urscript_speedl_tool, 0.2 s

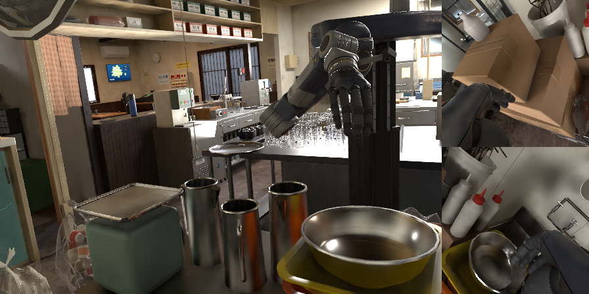R 262 125 668, -5 97 -25, -19 -26 -95, 38, tips 16 23 124, 21 74 125, 4 78 125, -12 76 122, -28 77 109. L 614 16 743, 0 100 0, -18 0 98, 96, tips 15 12 123, 21 -106 124, 4 -106 125, -13 -107 122, -28 -104 102. Camera 482, -2 19 98, 100 9 0

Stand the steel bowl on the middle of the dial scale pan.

speedl(in_tool([0.017, 0.047, 0.220, -0.34, -0.16, 0.47]), a=5) # right
rq_move(158) # right
set_thumb([-0.003, 0.012, -0.004]) # right
set_index([0.000, 0.000, -0.002]) # right
set_middle([0.000, -0.011, -0.003]) # right
set_ring([0.000, 0.000, 0.000]) # right
set_little([0.000, 0.000, 0.000]) # right
speedl(in_tool([0.000, 0.000, 0.000, 0.00, 0.00, 0.00]), a=5) # left
rq_move(0) # left
set_thumb([0.000, 0.000, 0.000]) # left
set_index([0.000, 0.000, 0.000]) # left
set_middle([0.000, 0.000, 0.000]) # left
set_ring([0.000, 0.000, 0.000]) # left
set_little([0.000, 0.000, 0.000]) # left
